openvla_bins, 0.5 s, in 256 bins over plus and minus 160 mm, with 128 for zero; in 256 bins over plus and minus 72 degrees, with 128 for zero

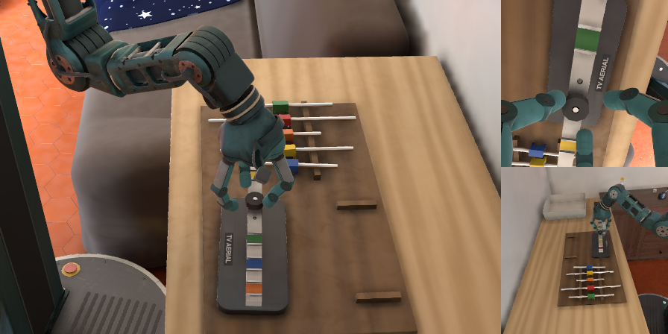R -2 41 1106, -3 74 67, -94 -25 24, 45, tips 0 -31 152, 26 15 152, -27 15 152. Camera 916, 2 -73 -68

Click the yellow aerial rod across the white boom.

150 77 167 124 101 106 71 128 129 128 127 127 129 129 127 128
